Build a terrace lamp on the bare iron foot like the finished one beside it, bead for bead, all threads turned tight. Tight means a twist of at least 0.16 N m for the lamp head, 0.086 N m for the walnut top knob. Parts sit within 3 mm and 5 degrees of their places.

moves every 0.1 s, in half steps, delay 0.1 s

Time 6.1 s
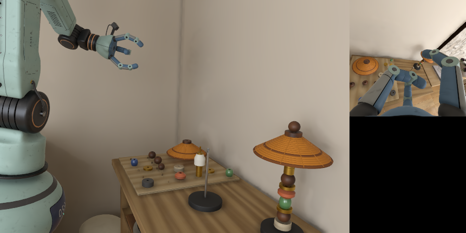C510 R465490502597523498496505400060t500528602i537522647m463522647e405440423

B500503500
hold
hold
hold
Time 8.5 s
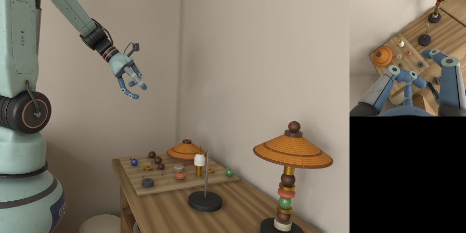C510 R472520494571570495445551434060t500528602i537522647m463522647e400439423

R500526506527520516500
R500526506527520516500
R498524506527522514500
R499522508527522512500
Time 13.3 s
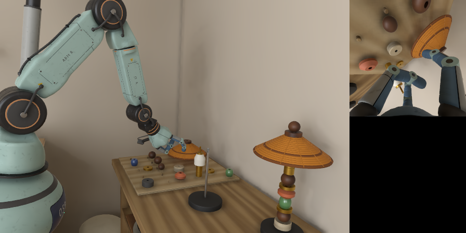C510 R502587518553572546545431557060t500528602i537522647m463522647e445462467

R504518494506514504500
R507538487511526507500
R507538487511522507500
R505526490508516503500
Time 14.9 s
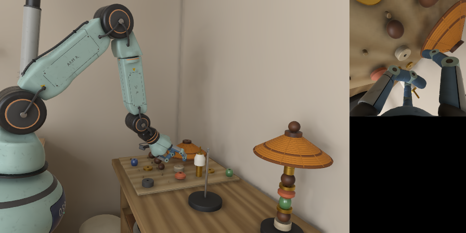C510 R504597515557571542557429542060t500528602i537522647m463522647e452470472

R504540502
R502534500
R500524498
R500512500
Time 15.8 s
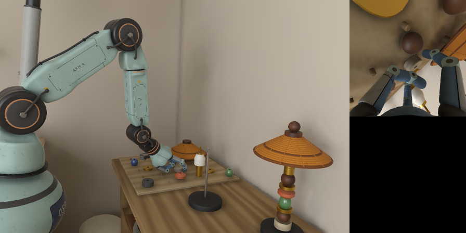C510 R505606516557571542557429542059t500528602i537521647m463521647e457477475

Ri496498502m504498502
Ri496498502m504498502
Ri496497501m504497501
Ri496497501m504497501
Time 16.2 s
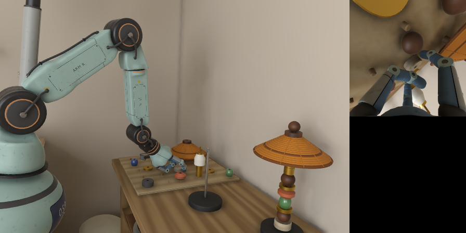C510 R505606516557571542557429542052t500528602i532519649m468519649e457477475

Ri496497501m504497501
Ri496498501m504498501
Ri495498501m505498501
Ri495497500m505497500
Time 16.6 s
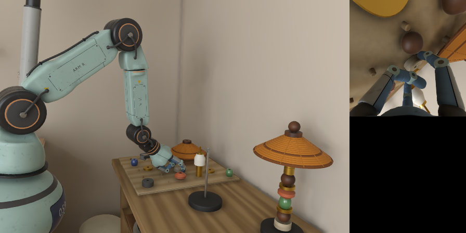C510 R505606516557571542557429542046t500528602i528516651m472516651e457477475

Ri495498501m505498501
Ri494498500m506498500
R500498500i493498500
R500480500i492497499m507497499
R502458496m507498499
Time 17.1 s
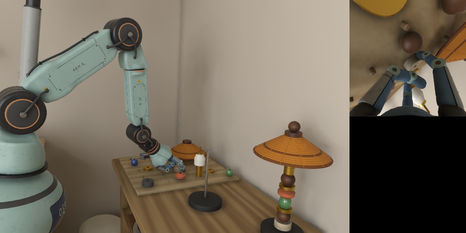C510 R505604516557571542557429542044t500528602i527515652m472514652e456475474

R507438479500508500500i493499499
R513428459500516500500
R520428438500526500500
R523436424500532500500
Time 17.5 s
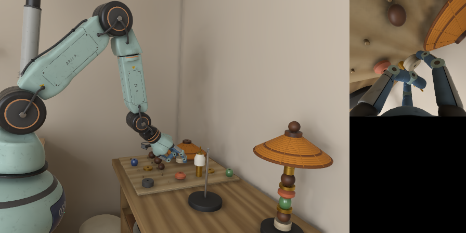C510 R507591509560571538560429537044t500528602i527514652m473514652e450466468

R520440420500534500500
R518440416498536500500
R516440417498536500500
R516442419498534500500
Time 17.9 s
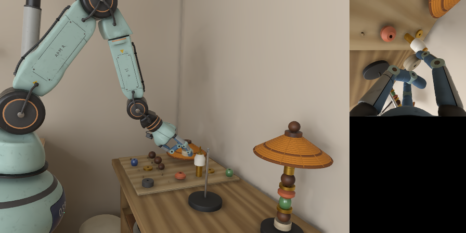C510 R512576489568571519568429518044t500528602i527514652m473514652e438453455

R516440417498536500500
R514440417500536498500
R510444421500534498500
R511446425498532500500
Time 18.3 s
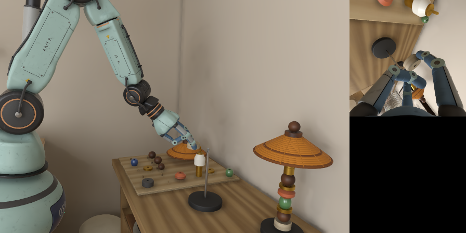C510 R515563470571570502570429500044t500528602i527514652m473514652e428446447

R525452430498528500500
R540464441498522500500
R547482463498512500500
R543496485
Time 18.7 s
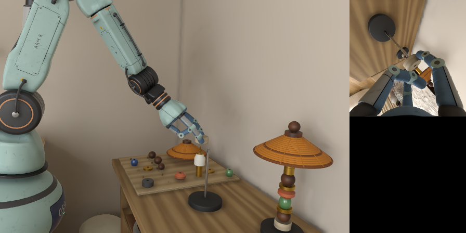C510 R522555458570571490570429490044t500528602i527514652m473514652e426445443

R526502494
R508500499
R500498500
hold
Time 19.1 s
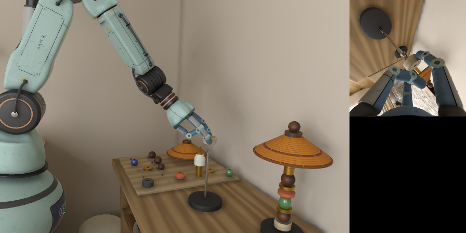C510 R526555457570571490570429490044t500528602i527514652m473514652e428446444

hold
hold
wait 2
R498510498
R496520496502500500500
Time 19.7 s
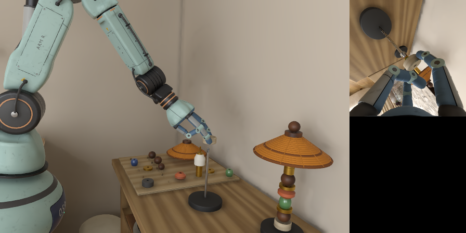C510 R525556457570571490570429490044t500528602i527514652m473514652e428446444

R496522498
R498522500
R498524500
R498530500
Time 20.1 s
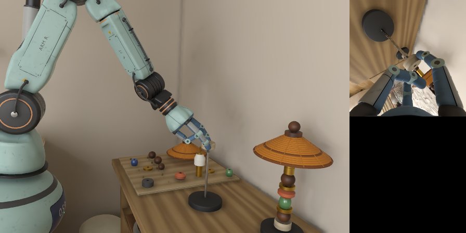C510 R525561457570571490570429490044t500528602i527514652m473514652e432448445

R500546500
R500564500
R500574500
R500576500
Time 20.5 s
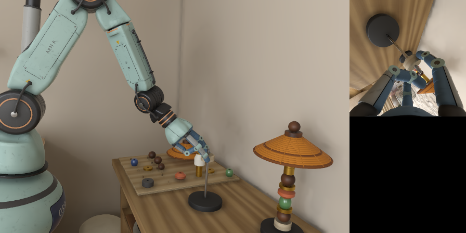C510 R525574457570571490570429489044t500528602i527514652m473514652e442454448

R498576500
R498578500
R500578500
R500574500
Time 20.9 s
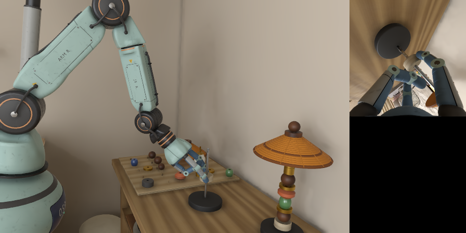C510 R525591457570571490570429489044t500528602i527515652m472514652e455465453

R500560500
R498542500
R498522500
hold
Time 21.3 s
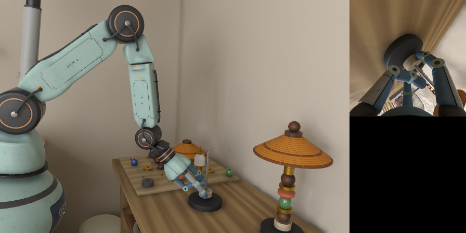C510 R525601457570571490570429489044t500528602i527515652m472514652e462472455

hold
hold
Ri505503499m495503499
Ri504503499m496503499
Ri504503499m496503499
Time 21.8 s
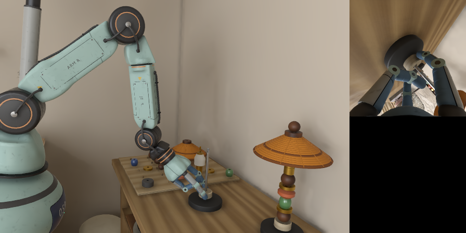C510 R525601457570571490570429489047t500528602i530516652m470516651e462473455

Ri504503499m496503499
Ri504503498m496503498
Ri504503498m496503498
Ri504503498m496503498
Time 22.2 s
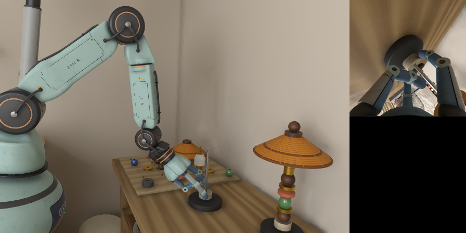C510 R525601457570571490570429489054t500528602i534519650m466519650e462472455

Ri503502498m498502498
Ri501501498m500501498
Ri499500498m501500498
Ri498499498m501500499
hold
R496498500
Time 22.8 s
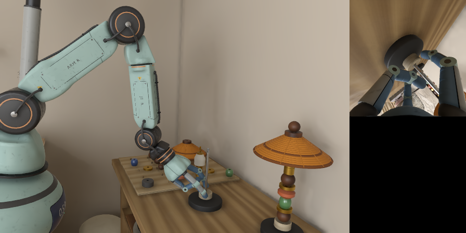C510 R525601457570571490570429489056t500528602i534520647m465520647e462472455

R480488501
R460474507
R439464518
R426462531500496500500
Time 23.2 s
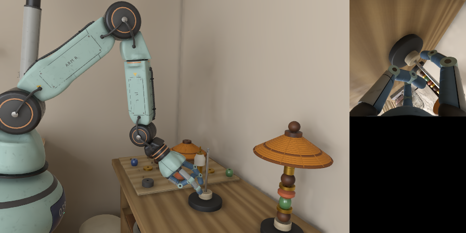C510 R517596459570571491570429489055t500528602i534520646m465520647e457467457

R442474554500484500500
R461488577500472500500
R476498590500466500500
R481500594500464500500
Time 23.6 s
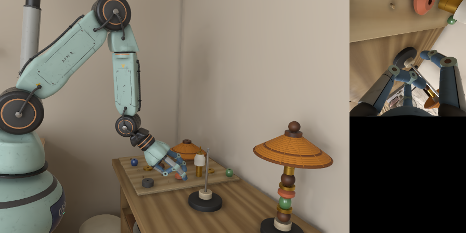C510 R507593474571570503570429502055t500528602i534520646m465520647e450463462

R479500594500464500500
R478500592500464500500
R474502592500464502500
R470502588500464502500
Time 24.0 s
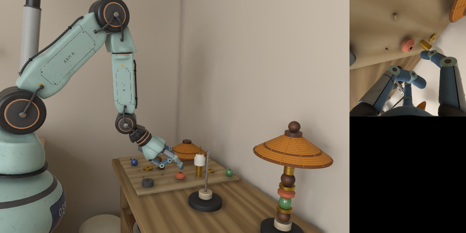C510 R501593495568571521567429521055t500528602i534520646m465520647e447464468

R464502591502462500500
R462502589502464500500
R458502587502464500500
R456502583500464502500
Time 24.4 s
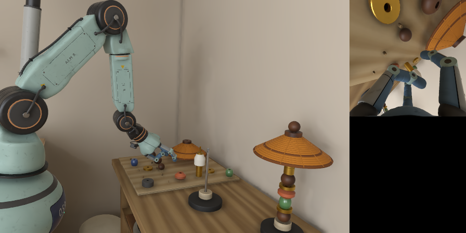C510 R492593516560570539559429539055t500528602i534520646m465520647e444465474

R458502579500466502500
R459502575500466500500
R468502562502474500500
R479502544502482502500
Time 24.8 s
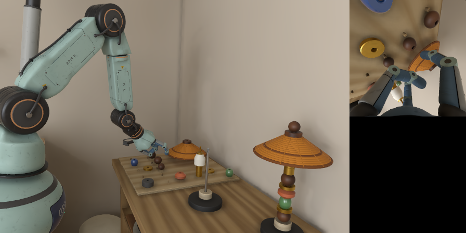C510 R483594532549571551548429551055t500528602i534520646m465520647e441466479

R489502521500490502500
R496500504500496500500
hold
hold
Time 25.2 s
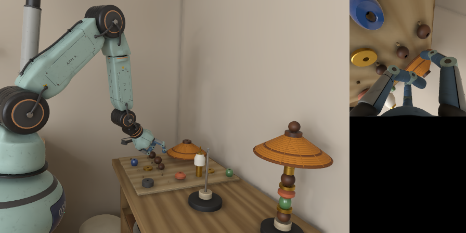C510 R482594535547571553546429553055t500528602i534520646m465520647e441466479

hold
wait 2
R500516502
R502532502
R502540502
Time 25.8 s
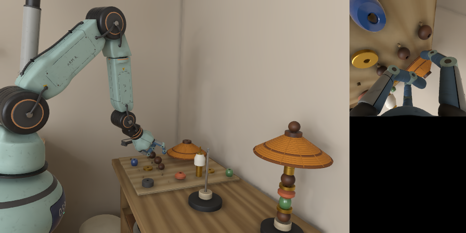C510 R482597535547571553547429553055t500528602i534520646m465520647e443469481

R502540502
R502532500
R500522500
hold
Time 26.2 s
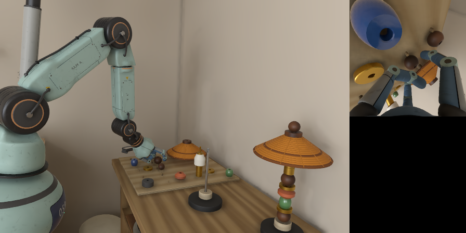C510 R482604535547571553546429553055t500528602i534520646m465520647e447475485

hold
R500500500
hold
Ri494496501m507496500
Ri496497502m504498502
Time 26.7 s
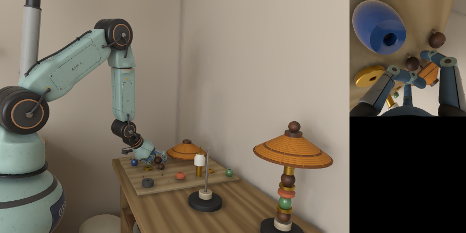C510 R482605535547571553546429553055t500528602i534520646m465520647e447475485

Ri496497502m504498502
Ri496498501m504497501
Ri496498501m504497501
Ri496498501m504497501
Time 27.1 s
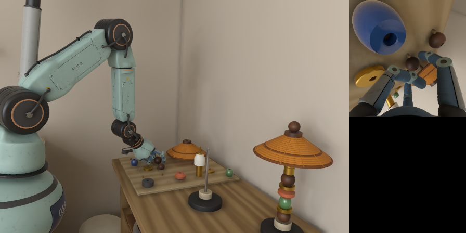C510 R482605535547571553546429553047t500528602i529516648m471517649e447475485

Ri496498501m504498501
Ri496498501m504498501
Ri496497501m505498501
Ri495497500m505497500
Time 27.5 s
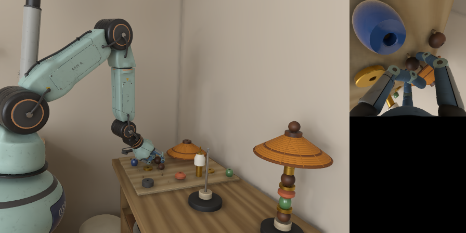C510 R482604535547571553546429553040t500528602i524514650m475514650e447475485

Ri496497501m505497500
Ri495498501m506497500
Ri494498500m507497499
R500498500i492498499m506498499
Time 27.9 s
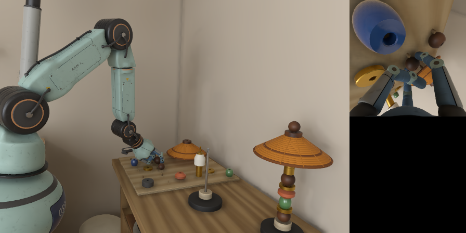C510 R482604535547571553546429553038t500528602i524513652m477512651e447475485

R500480500
R502460496
R508440477500508500500
R517432457500516500500
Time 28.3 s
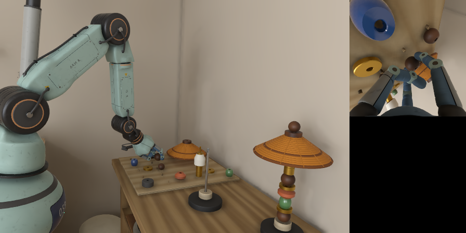C510 R483596533548571552548429552038t500528602i523512652m476512651e443468480

R526438436500522500500
R533450423500528500500
R534454419500532500500
R534454417498534500500
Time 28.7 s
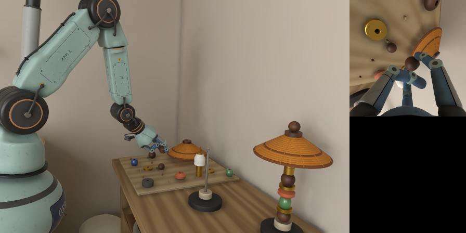C510 R489585519556571544556429543037t500528602i523512652m476512651e439460471

R534454415498534500500
R534454415500534498500
R536454415500534498500
R536456417498534500500
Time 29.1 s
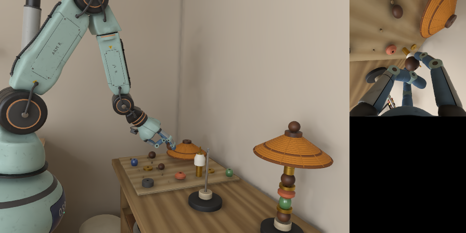C510 R498574498566570527566429526038t500528602i523512652m476512651e432450457

R536456417498534500500
R538454419498534500500
R538454419498534500500
R538454417498534498500
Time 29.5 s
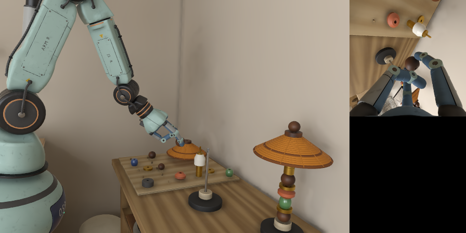C510 R506564479570571509570430509037t500528602i523512652m476511651e425445448

R540454417498534498500
R540458421500532500500
R551466430500526500500
R562474443498520500500
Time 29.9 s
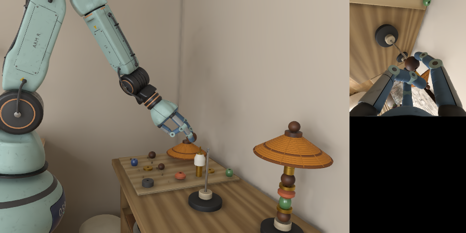C510 R514555463570571495571429494037t500528602i523512652m476511651e421443443

R558488468498512500500
R545498487
R526500496
hold
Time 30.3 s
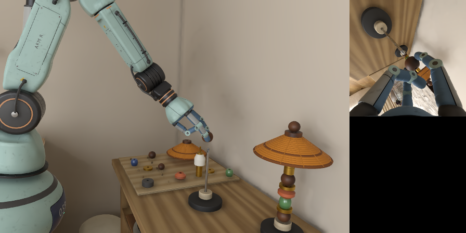C510 R526553457570571490570430490037t500528602i523512652m476511651e426445443

hold
hold
hold
hold
hold
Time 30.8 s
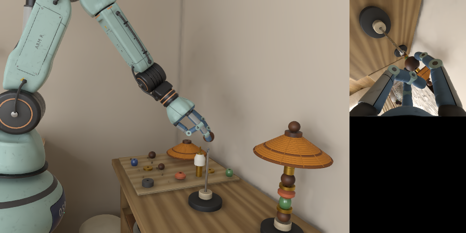C510 R526553457570571489570429490037t500528602i523512652m476511651e426445443

R500516498
R502530498
R502528500
R500522500
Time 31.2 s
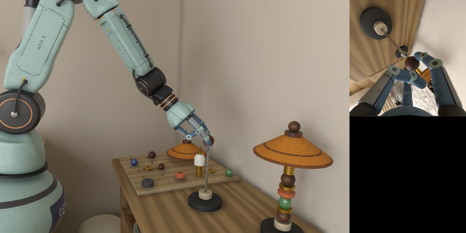C510 R526558457570571489570429490037t500528602i523512652m476511651e430447444

R500520500
R500524500
R500538500
R500552500
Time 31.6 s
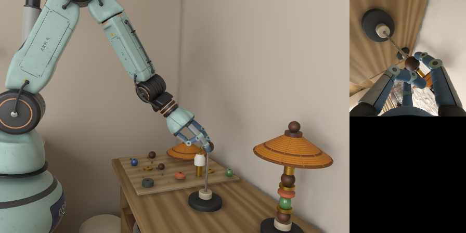C510 R526564457570571489570429490037t500528602i523512652m476511651e434449446

R500564500
R498570500
R498572500
R500570500
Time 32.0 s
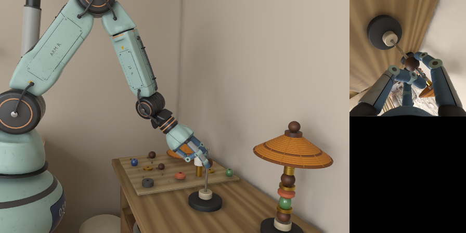C510 R526579457570571489570429490037t500528602i523512652m476511651e446457450

R500570500
R500568500
R500554500
R498538500
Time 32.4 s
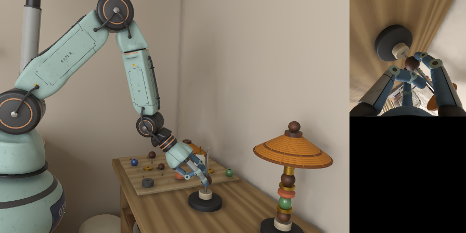C510 R526593457570571489570429490037t500528602i523512652m476511651e457466454

R498520500
hold
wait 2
Ri504503499m495503499
Rm496503499
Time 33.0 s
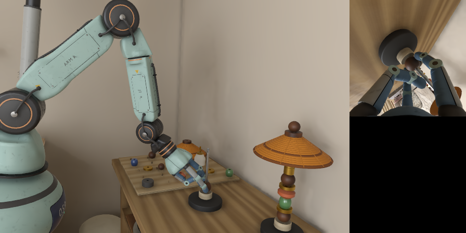C510 R526596457570571489570429490037t500528602i523512652m476512651e459468454

Ri504503499m496503499
Ri504503499m496504499
Ri504503499m496503499
Ri504503499m496503499
